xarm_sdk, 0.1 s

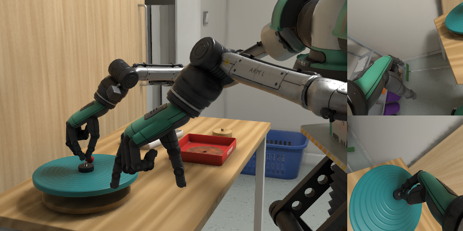R 582 -208 912, -1 0 -100, 100 2 -1, 0, tips 15 39 124, 24 51 126, 6 54 125, -10 40 66, -21 39 59. L 423 199 1001, 1 0 -100, -100 0 -1, 64, tips 16 7 124, 16 -100 125, 6 -44 74, -10 -40 66, -21 -39 60. Base. Camera 416 922 1292, -5 -97 -25, -100 5 -1
right.set_servo_cartesian([582.3, -207.8, 911.6, -179.3, 0.1, 90.9])
right.set_gripper_position(0)
right.move_thumb(15.2, 39.0, 124.1)
right.move_index(23.9, 51.3, 125.6)
right.move_middle(6.0, 53.8, 125.1)
right.move_ring(-10.4, 40.2, 65.5)
right.move_little(-21.4, 38.9, 59.5)
left.set_servo_cartesian([423.3, 198.8, 1000.7, -179.5, 0.0, -90.1])
left.set_gripper_position(568)
left.move_thumb(15.6, 7.0, 124.3)
left.move_index(15.5, -100.4, 125.2)
left.move_middle(6.4, -43.9, 73.9)
left.move_ring(-9.5, -40.3, 66.0)
left.move_little(-21.3, -39.1, 59.6)
base.move(0.0, 0.0, 0.0)

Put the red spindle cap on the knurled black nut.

right.set_servo_cartesian([581.9, -207.0, 908.3, -179.2, 0.1, 91.0])
right.move_thumb(15.2, 42.1, 124.1)
right.move_index(23.7, 50.5, 125.4)
right.move_middle(6.0, 51.1, 125.0)
right.move_ring(-10.4, 40.2, 65.6)
right.move_little(-21.1, 39.0, 59.6)
left.set_servo_cartesian([423.2, 198.8, 1000.8, -179.5, 0.0, -90.1])
left.move_thumb(15.4, 7.2, 124.1)
left.move_middle(6.4, -43.9, 74.0)
left.move_ring(-9.5, -40.2, 66.1)
left.move_little(-21.1, -39.1, 59.7)
base.move(-0.1, 0.0, 0.0)
